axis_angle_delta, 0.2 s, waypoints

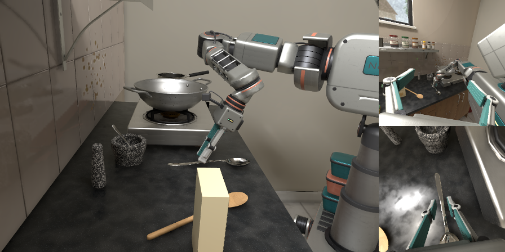R 437 -480 40, 26 -36 -90, -81 -59 0, 32. L 329 90 503, 9 -99 -7, -99 -8 -12, 144. Camera 1188 -79 429, -81 -49 -33, -54 84 6

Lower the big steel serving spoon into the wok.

right position: 0.1 0.1 -1.4; rotation: 0.16 0.67 -0.73 0.4
left position: 0.0 0.0 0.0
